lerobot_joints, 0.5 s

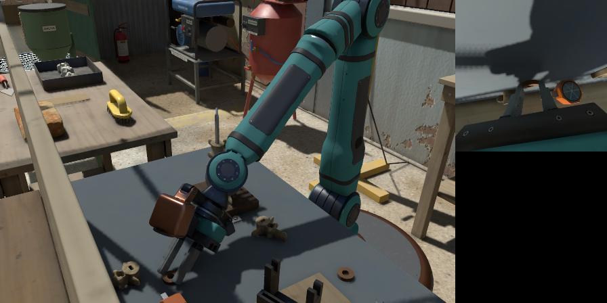R joints -21 -4 129 53 7 -58, 662 252 16, 69 36 -63, -47 88 0, 30. Camera 794 828 579, -36 -81 -46, -91 40 0
{"j1.pos": -20.9, "j2.pos": -4.1, "j3.pos": 129.1, "j4.pos": 53.3, "j5.pos": 6.9, "j6.pos": -57.7, "grip.pos": 27}

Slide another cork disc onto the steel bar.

{"j1.pos": -20.8, "j2.pos": -4.0, "j3.pos": 129.1, "j4.pos": 53.1, "j5.pos": 7.0, "j6.pos": -57.5, "grip.pos": 22}
